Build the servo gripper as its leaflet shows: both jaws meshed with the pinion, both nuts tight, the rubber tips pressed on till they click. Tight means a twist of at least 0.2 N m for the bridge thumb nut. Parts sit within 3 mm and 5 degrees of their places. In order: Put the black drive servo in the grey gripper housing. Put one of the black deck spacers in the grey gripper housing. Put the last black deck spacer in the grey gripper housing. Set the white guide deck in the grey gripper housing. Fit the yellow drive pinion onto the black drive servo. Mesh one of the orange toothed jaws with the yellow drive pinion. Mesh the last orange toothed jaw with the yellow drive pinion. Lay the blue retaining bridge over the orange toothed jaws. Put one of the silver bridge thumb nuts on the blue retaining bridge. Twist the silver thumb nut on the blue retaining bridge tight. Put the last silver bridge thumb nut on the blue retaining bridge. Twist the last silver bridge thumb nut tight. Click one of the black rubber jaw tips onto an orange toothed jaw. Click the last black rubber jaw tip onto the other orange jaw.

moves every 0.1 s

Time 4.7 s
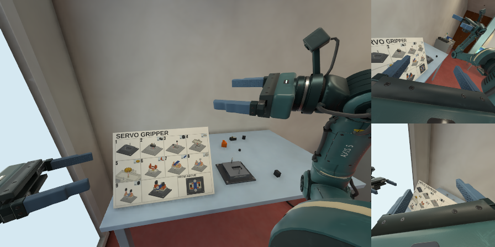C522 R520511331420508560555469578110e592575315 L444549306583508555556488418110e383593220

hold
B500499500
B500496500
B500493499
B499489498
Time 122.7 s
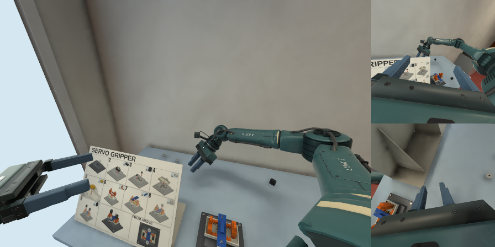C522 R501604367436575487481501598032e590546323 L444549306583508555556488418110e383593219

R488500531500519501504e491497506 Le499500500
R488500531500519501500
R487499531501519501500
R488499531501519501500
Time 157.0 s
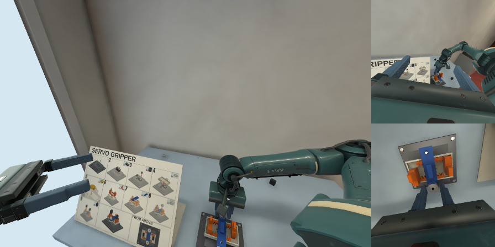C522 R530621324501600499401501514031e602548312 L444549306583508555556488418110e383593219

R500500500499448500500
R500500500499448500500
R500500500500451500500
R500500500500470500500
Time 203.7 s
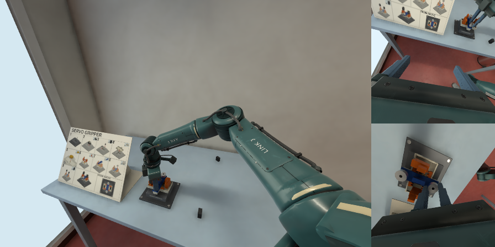C522 R462620353500600498524498403024e528533336 L388596288520569569596500472110e375565175

R500500500500530499500
R500500500500510499500
R500500500500502500500
hold
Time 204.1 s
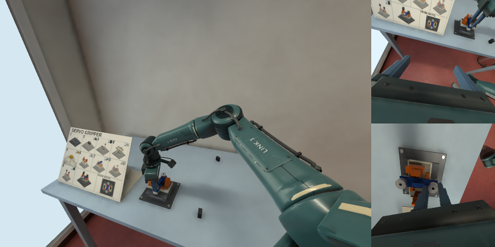C522 R462620353501600499507498400024e527533335 L388596288520569569596500472110e375565175

R500500500500500500510
R500500500500500500507
hold
hold
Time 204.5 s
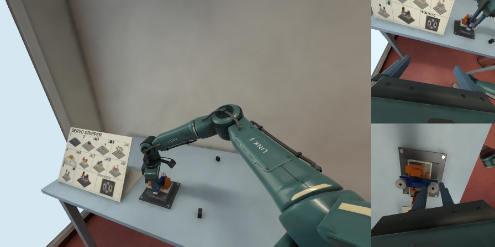C522 R462620353501600499507499400031e527533335 L388596288520569569596500472110e375565175

R500500500500496500500
R500500500500478500500
R500500500500458500500
R500500500499449500500
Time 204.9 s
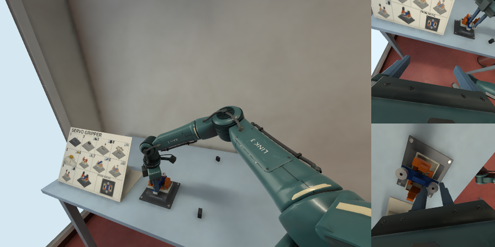C522 R462620353501600499548498412031e528534336 L388596288520569569596500472110e375565175

R500500500499447500500
R500501500500447500500
R500500500500448500500
R499500500500447500500
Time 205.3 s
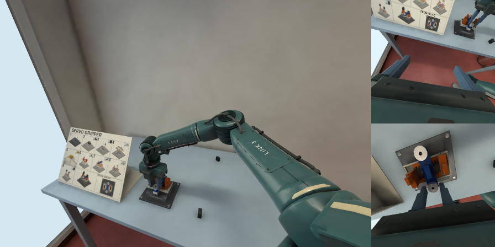C522 R462620353501600498597499474031e529537336 L388596288520569569596500472110e375565175

R500500500500447501500
R500500500499448501500e501503501
R500500500500448500500
R500500500500447500500
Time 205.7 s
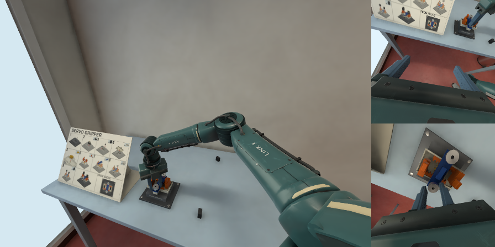C522 R462620353501600499586500552031e530539337 L388596288520569569596500472110e375565175

R500500500500447500500
R500501500500447500500
R500500500500447500500
R500500500499448500500
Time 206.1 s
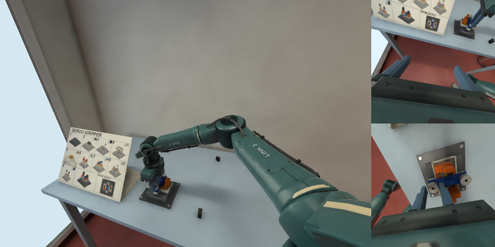C522 R462620353501600499522501598031e531541337 L388596288520569569596500472110e375565175

R500500500499448500500
R500500500500447500500e501501500
R500500500500447500500
R500500500500448500500
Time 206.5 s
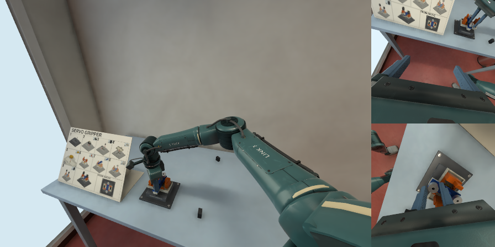C522 R462620353501600499445502583031e531542337 L388596288520569569596500472110e375565175

R500500500499448500500
R500500500499448500500
R500500500500447500500e501500500
R500500500500447500500
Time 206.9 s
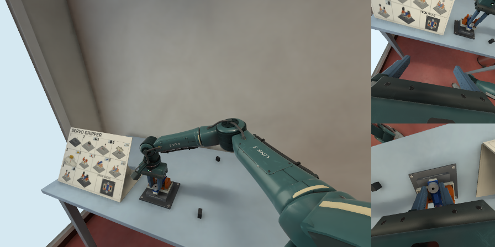C522 R462621353501600499402501518031e532544337 L388596288520569569596500472110e375565175

R500500500500447500500
R500501500499447500500
R500500500499451500500
R500500500500470500500
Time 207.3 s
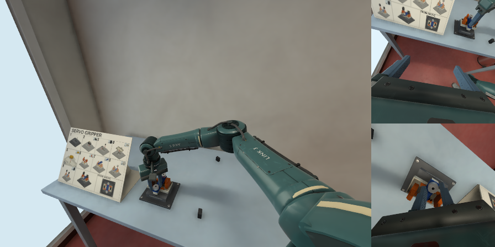C522 R462621353501600498415500447031e532545337 L388597288520569569596500472110e375565175

hold
R499500500500499500500
R500500500500500500481
hold
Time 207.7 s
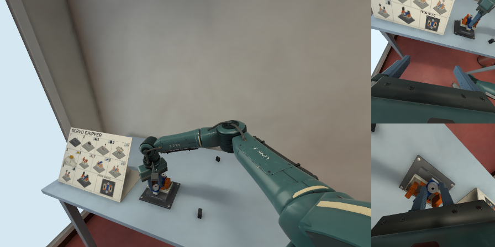C522 R462621353501600499417500444027e532545337 L388597288520569569596500472110e375565175

R500500500
hold
hold
hold
R499500500500523500500
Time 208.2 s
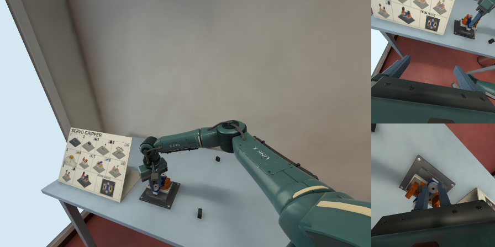C522 R462621353501600499415500448023e532545338 L388597288520569569596500472110e375565175

R499500500500545500500e498496500 Le500501500
R500500500500552500500
R500500500500553500500
R500500500501553500500
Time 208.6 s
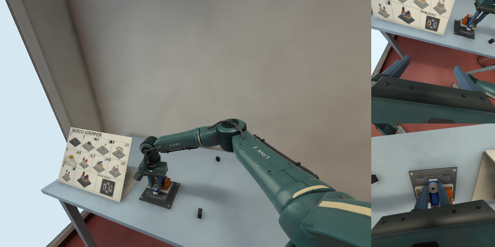C522 R462621353501600498403501525023e532544337 L388596288520569569596500472110e375565175

R500500500501552500500
R500500500500552500500e498496500
R500500500500553500500
R500500500500553500500
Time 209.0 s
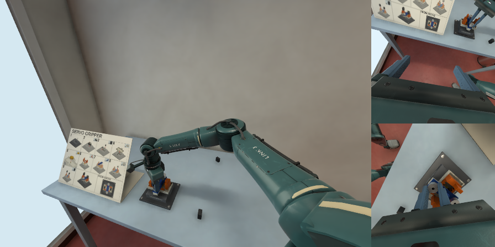C522 R462622353501600498450502587023e531544337 L388598288520569569596500472110e375565175

R500500500500553500500
R500500500500553500500e499494499
R500500500500552499500
R500500500500552499500
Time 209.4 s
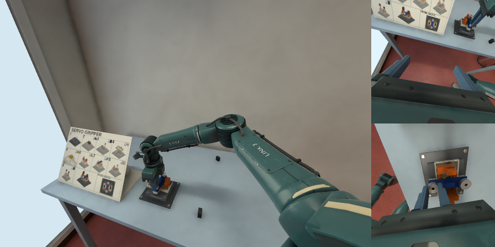C522 R462620353501600498528502596023e531540337 L388596288520569569596500472110e375565175

R500500500501553500500
R500500500501553500500
R500500500501553500500
R500500500500553499500
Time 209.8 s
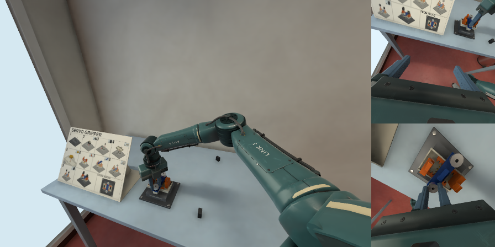C522 R462620353500600498589501546023e530539337 L388596288520569569596500472110e375565175

R500500500500553499500
R500500500501553499500e496491498
R500500500501553499500
R500500500500552499500
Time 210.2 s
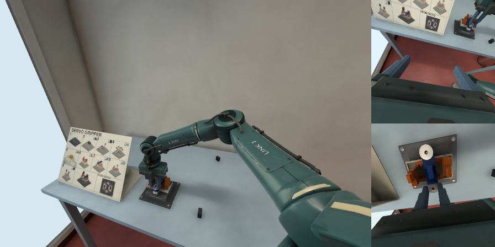C522 R462620353500600498595499468023e529537336 L388596288520569569596500472110e375565175

R500500500500553500500
R500500500500553500500
R500500500500553499500
R500500500500553499500
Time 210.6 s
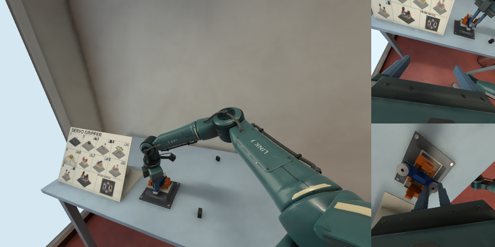C522 R462620353500600498542498409023e528535336 L388596288520569569596500472110e375565175

R500500500500549500500
R500500500500530500500
R500500500500511500500
hold
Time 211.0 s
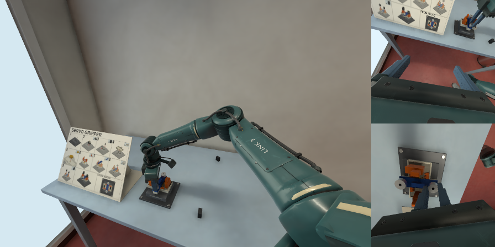C522 R462620353500600498506498400023e528534336 L388596288520569569596500472110e375565175

hold
R500500500500500500510
R500500500500500500508
hold
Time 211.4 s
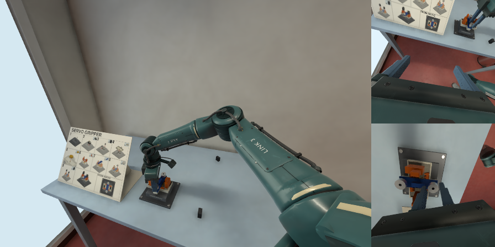C522 R462620353500600498506498400031e528534336 L388596288520569569596500472110e375565175

hold
R500500500500496500500
R500500500500477500500
R500500500500458500500e500502501
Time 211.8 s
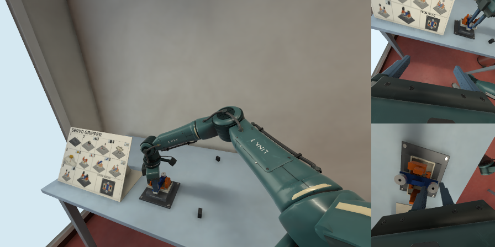C522 R462620353500600498530498405031e528534336 L388596288520569569596500472110e375565175

R500500500500449500500
R500500500500447500500
R500500500500448500500
R500500500500448500500
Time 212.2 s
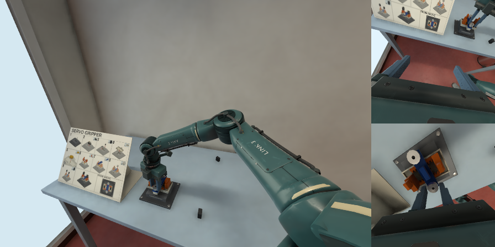C522 R462621353501600498589499455031e529537336 L388597288520569569596500472110e375565175

R500500500500447500500
R500500500500447500500
R500500500499447500500
R500501500499447500500
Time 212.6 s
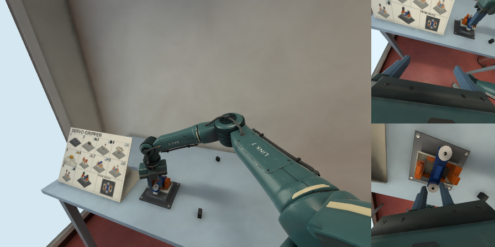C522 R462621353501600498594500534031e530539337 L388597288520569569596500472110e375565175

R500500500500448501500
R500500500500448500500e501501500
R500500500500448500500
R499500500500447500500
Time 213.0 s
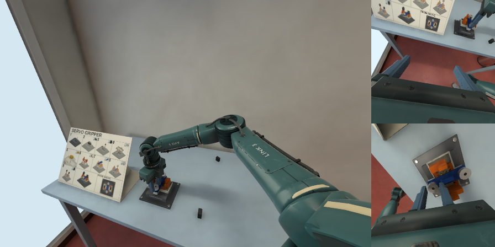C522 R462621353501600499542501591031e530541337 L388597288520569569596500472110e375565175

R500500500499447500500
R500500500499448500500
R500500500500448500500
R500500500500447500500
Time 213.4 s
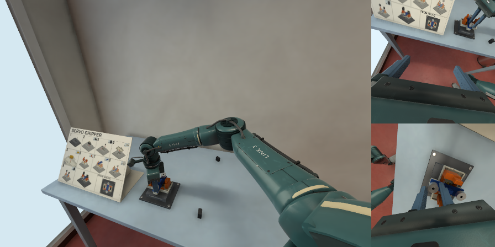C522 R462621352501600499463502593031e531543337 L388597288520569569596500472110e375565175

R500500500499447500500e500501500
R500500500499448500500
R500500500500448501500
R500501500500447501500
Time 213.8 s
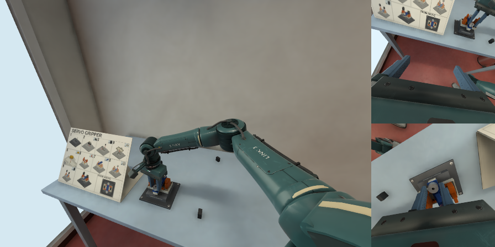C522 R462621353501600499407501538031e532544337 L388597288520569569596500472110e375565175

R500500500500447500500
R500500500500447500500
R500500500500447500500
R500500500499451500500
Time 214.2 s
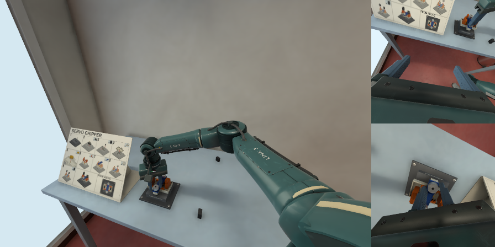C522 R462621353500600499408500460031e532546338 L388597288520569569596500472110e375565175

R500500500500470500500
R500500500500490500500
hold
R500500500500500500482
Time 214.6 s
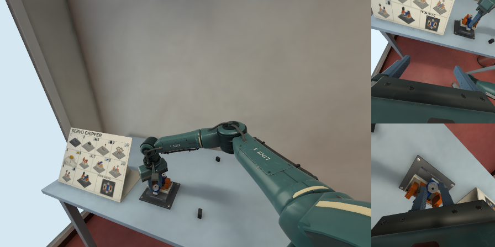C522 R462621353500600498417499444031e532546338 L388597288520569569596500472110e375565175

hold
hold
hold
hold
hold
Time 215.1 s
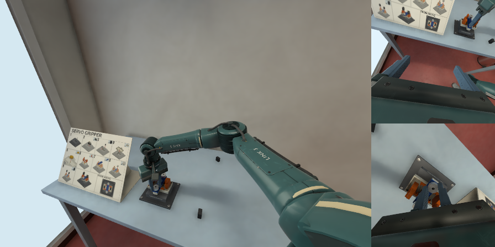C522 R462621353501600498417500444024e532546338 L388597288520569569596500472110e375565175

R499500500500523500500e497495500 Le500501500
R499500500500545500500
R499500500500551500500
R500500500500552499500
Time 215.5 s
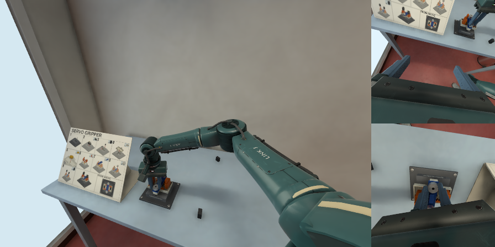C522 R462621353500600498400500504024e532544337 L388597288520569569596500472110e375565175

R500500500500553499500
R500500500500553499500
R500500500500553499500e498494499
R500500500500553499500
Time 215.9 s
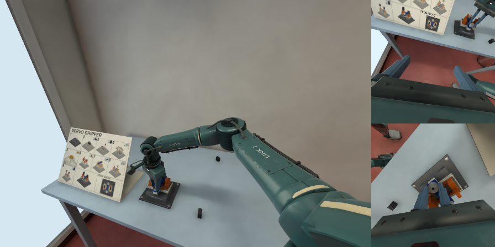C522 R462621353501600498434502575024e531543337 L388596288520569569596500472110e375565175

R500500500500552499500
R500500500500553500500
R500500500500553500500
R500500500500553500500
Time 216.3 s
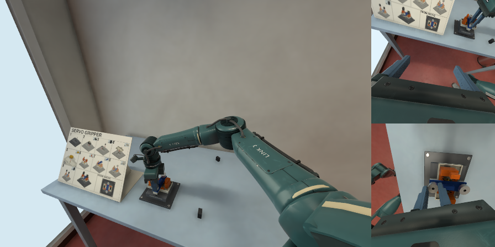C522 R462621353501600498509502600024e531542337 L388596288520569569596500472110e375565175

R500500500501553500500
R500500500501553499500e497494499
R500500500500553499500
R500500500501553500500
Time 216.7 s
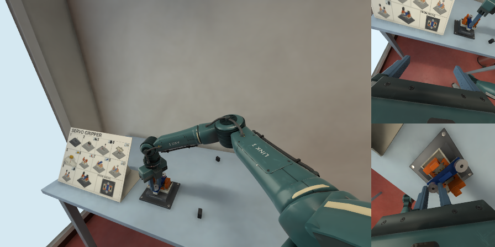C522 R462621353500600498578501562024e530541337 L388596288520569569596500472110e375565175

R500500500501552500500
R500500500500552499500
R500500500500553499500e497492498
R500500500500553499500
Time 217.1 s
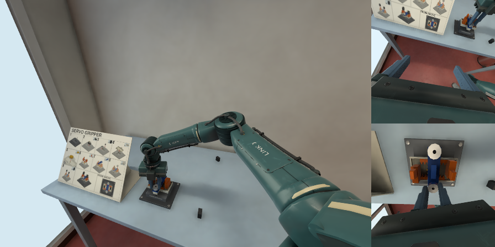C522 R462621353500600498599500487024e530538337 L388596288520569569596500472110e375565175

R500500500500552499500
R500500500500552499500
R500500500500553499500
R500500500500553499500
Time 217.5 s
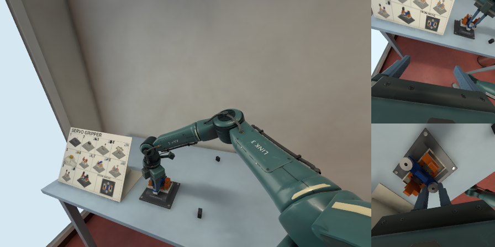C522 R462621353500600499559499420024e529536336 L388596288520569569596500472110e375565175

R500500500500553500500
R500500500500549500500e496492498
R500500500500530500500
R500500500500510500500
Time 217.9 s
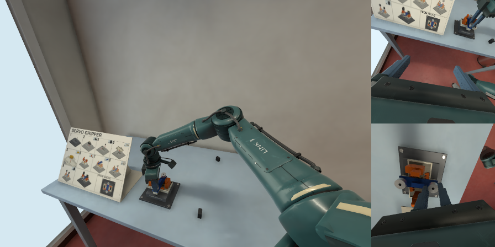C522 R462621353500600498507498400024e527534336 L388596288520569569596500472110e375565175

R500500500500502500500
hold
hold
R500500500500500500510
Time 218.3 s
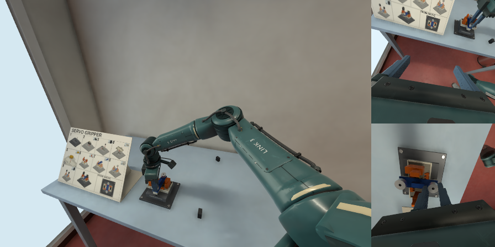C522 R462621353500600498506498400025e527534336 L388596288520569569596500472110e375565175

R500500500500500500507
hold
hold
R500500500500496500500
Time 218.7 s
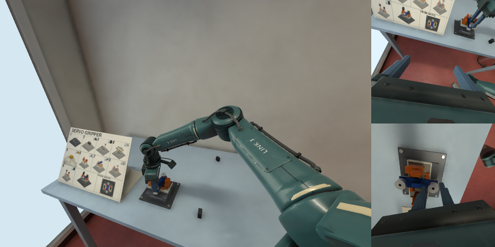C522 R462621353500600498507498400031e527534336 L388596288520569569596500472110e375565175

R500500500500477500500
R500500500500458500500
R500500500500450500500
R500500500500447500500
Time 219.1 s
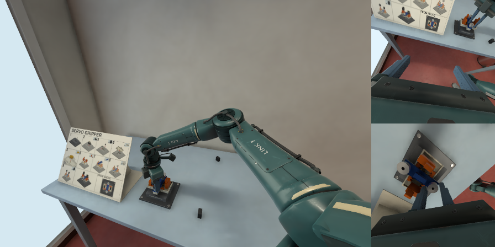C522 R462621353500600499564499423031e528536336 L388596288520569569596500472110e375565175

R500500500500447500500
R500500500500448500500
R500500500500448500500
R500500500499448500500
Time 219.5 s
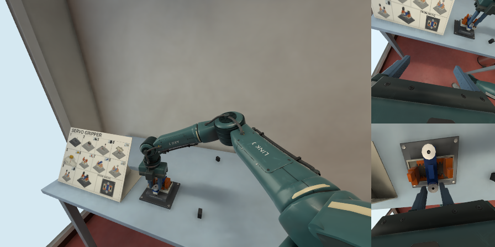C522 R462621353501600499600499494031e530538337 L388596288520569569596500472110e375565175

R500500500499448500500
R499500500500447500500
R500500500500447500500e500501500
R500500500500447500500
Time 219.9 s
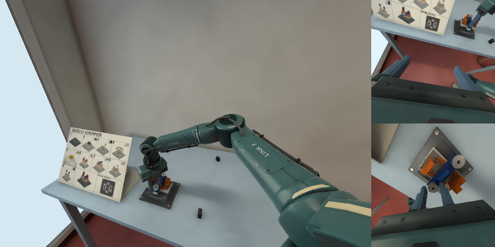C522 R462621353501600498574500568031e530540337 L388596288520569569596500472110e375565175

R500500500500448501500
R500500500499448500500
R500501500500448500500
R499500500500447500500
